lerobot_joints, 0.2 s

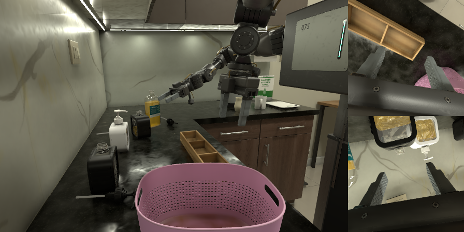R joints 74 76 -105 112 9 -12 79, 592 -384 173, 85 39 -36, -42 91 0, 70. L joints 126 -1 -129 122 -41 6 -135, 422 50 181, 11 -4 -99, -33 94 -7, 72. Torso joints 801. Camera 651 585 331, -11 -96 -25, -99 12 -3
{"right_j1.pos": 73.8, "right_j2.pos": 75.9, "right_j3.pos": -105.1, "right_j4.pos": 111.8, "right_j5.pos": 8.9, "right_j6.pos": -12.5, "right_j7.pos": 79.0, "right_grip.pos": 64, "left_j1.pos": 125.6, "left_j2.pos": -1.0, "left_j3.pos": -128.7, "left_j4.pos": 122.1, "left_j5.pos": -40.8, "left_j6.pos": 6.2, "left_j7.pos": -134.6, "left_grip.pos": 65, "t1.pos": 800.7}

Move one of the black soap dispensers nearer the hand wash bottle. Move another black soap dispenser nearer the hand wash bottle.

{"right_j1.pos": 74.4, "right_j2.pos": 67.6, "right_j3.pos": -106.7, "right_j4.pos": 101.9, "right_j5.pos": 10.2, "right_j6.pos": -10.9, "right_j7.pos": 81.4, "right_grip.pos": 55, "left_j1.pos": 122.8, "left_j2.pos": -0.3, "left_j3.pos": -128.6, "left_j4.pos": 118.5, "left_j5.pos": -45.3, "left_j6.pos": -0.9, "left_j7.pos": -114.9, "left_grip.pos": 55, "t1.pos": 800.2}
